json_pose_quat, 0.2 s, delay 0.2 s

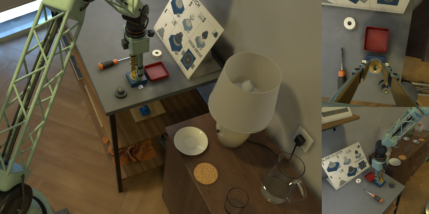R 648 564 59, 0 0 -100, 0 -100 0, 47. Camera 251 -539 1266, 27 56 -78, 92 -39 4
{"arm": {"position": [0.648, 0.564, 0.059], "rotation": [0.000, 1.000, -0.002, -0.001], "gripper": 0.047}}

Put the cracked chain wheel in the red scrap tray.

{"arm": {"position": [0.648, 0.564, 0.074], "gripper": 0.041}}
